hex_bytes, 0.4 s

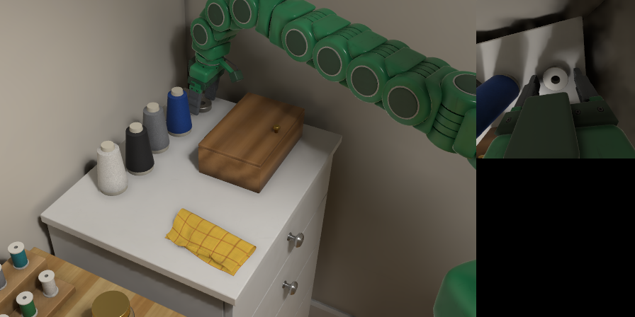R -75 824 1265, -15 99 8, 49 0 87, 70. Camera 842, 1 62 78, 100 -2 0

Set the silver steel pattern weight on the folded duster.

8017FE813800800800AF2
